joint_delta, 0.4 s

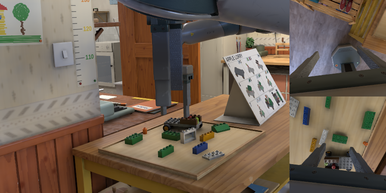R joints 105 63 -113 91 -83 80 -44, 605 -490 900, -1 0 -100, 94 -35 -1, 80. L joints 104 28 -79 110 -72 102 -95, 516 88 1090, 0 0 -100, 0 -100 0, 128. Torso joints 653. Base. Camera 404 717 1212, 24 -95 -20, -97 -24 -5

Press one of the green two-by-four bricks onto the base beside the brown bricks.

R478477482493496456545500 L500500500501500499501500 B500500500
